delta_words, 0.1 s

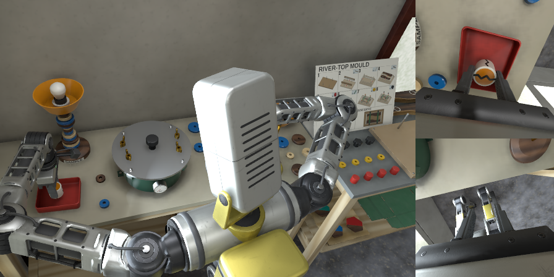R 203 795 688, 0 100 0, 95 0 31, 38. L -389 935 653, 0 100 0, 22 0 -98, 41. Base. Camera 1769, 8 71 70, 99 -11 0

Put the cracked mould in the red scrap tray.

R right 0 L down 18 tipaway 0 close 3 B500500500
